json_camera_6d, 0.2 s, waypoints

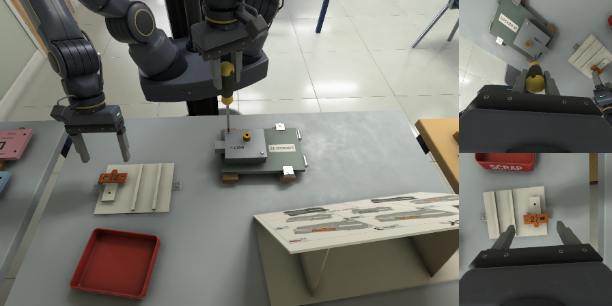R -298 8 614, 3 86 51, -100 3 0, 88. L -6 -156 539, 3 60 80, -86 42 -29, 33. Base. Camera 582, -2 -58 -82
{"right": {"position": [-0.298, 0.008, 0.614], "rotation": [0.013, 0.506, -0.862, -1.000, 0.029, 0.001], "gripper": 0.088}, "left": {"position": [-0.006, -0.156, 0.539], "rotation": [0.511, 0.680, -0.526, -0.859, 0.424, -0.286], "gripper": 0.033}, "base": [0.000, 0.000, 0.000]}

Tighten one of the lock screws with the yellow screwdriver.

{"right": {"position": [-0.299, 0.008, 0.614], "rotation": [0.013, 0.506, -0.863, -1.000, 0.029, 0.002], "gripper": 0.088}, "left": {"position": [-0.006, -0.158, 0.535], "rotation": [0.821, 0.441, -0.362, -0.569, 0.675, -0.469], "gripper": 0.024}, "base": [0.000, 0.000, 0.000]}
